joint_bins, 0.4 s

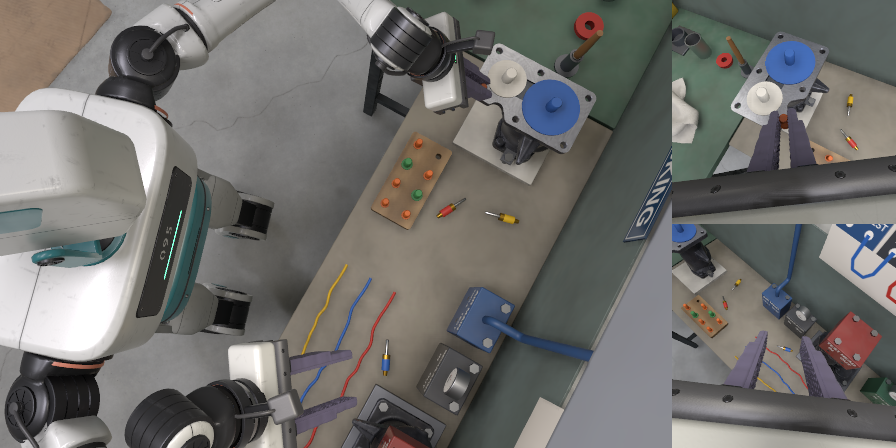R joints 114 41 -61 119 -85 102 62, 419 -121 408, 57 19 -80, 31 -95 0, 46. L joints 65 56 -39 113 -126 103 53, 549 356 252, 57 17 -80, 29 -96 0, 11. Torso joints 336. Base. Camera 390 -13 1135, -3 11 -99, 98 21 0

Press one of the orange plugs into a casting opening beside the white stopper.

128 128 128 128 128 128 128 92 116 146 132 95 124 98 104 1 128 128 128 128
